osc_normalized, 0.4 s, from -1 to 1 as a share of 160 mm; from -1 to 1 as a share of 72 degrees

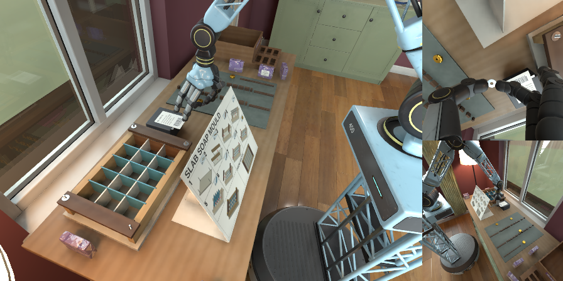R 642 -249 152, 1 0 -100, 71 70 1, 12, tips 0 -20 158, 30 101 173, 0 15 160, -30 100 174. Base. Camera 549 500 726, 4 -70 -72, -99 -12 6

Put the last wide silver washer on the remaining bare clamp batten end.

[0.181, 0.569, 0.054, -0.006, 0.001, 0.150, 1.00, 0.000, 0.000, 0.000, 0.000, 0.000, 0.000, 0.000, 0.000, 0.000, 0.000, 0.000, 0.000, 0.000, 0.000, 0.000]
